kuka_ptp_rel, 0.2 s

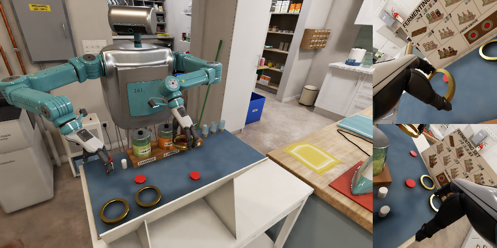R joints 73 70 -69 104 84 -54 -2, 502 -319 1025, 1 0 -100, 83 56 1, 96, tips 15 -12 123, 21 101 126, 4 106 125. L joints 95 9 -93 89 52 -89 94, 539 -4 1047, 1 -1 -100, -98 -21 -1, 83, tips 15 2 125, 21 -96 126, 4 -96 125. Torso joints 356. Base. Camera 1086 -331 1480, -74 46 -49, 51 86 4

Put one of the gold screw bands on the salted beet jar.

L: PTP_REL {A1 1.40, A2 3.70, A3 1.66, A4 9.73, A5 2.83, A6 -9.74, A7 10.28}
L: GRIP(67.8)
